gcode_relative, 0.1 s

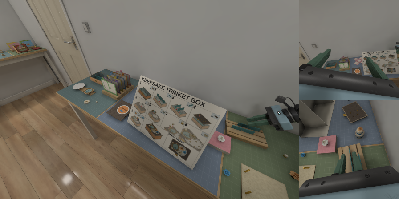R 539 -503 99, 27 62 -74, 92 -39 0, 21. L 338 432 551, 87 -48 -7, -47 -79 -39, 110. Base. Head 2 41. Camera 183 3 549, 75 3 -66, 4 -100 0

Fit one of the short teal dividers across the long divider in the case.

T1 G91 G1 X-0.1 Y-0.5 Z-1.2 A0.1 B0.0 C0.0 S20.6
